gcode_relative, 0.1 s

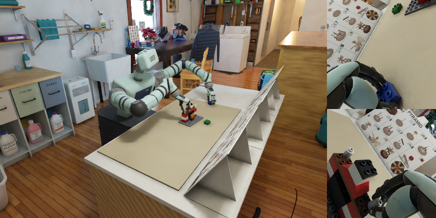R 531 -23 899, 6 1 -100, 96 27 6, 7, tips 12 27 104, 20 47 105, 5 46 105. L 551 355 827, 0 0 -100, -85 52 0, 32, tips 13 -18 105, 19 -62 105, 5 -62 105. Base. Camera 1092 -1085 1459, -52 75 -41, 83 56 -2

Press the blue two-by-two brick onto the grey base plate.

T1 G91 G1 X0.2 Y0.6 Z-0.1 A0.0 B0.0 C0.0 S0.0
T2 G91 G1 X0.0 Y0.0 Z0.0 A0.0 B0.0 C0.0 S25.1
T2 M100 (thumb) -0.5 -1.1 0.0
T2 M100 (middle) -0.1 1.3 0.0
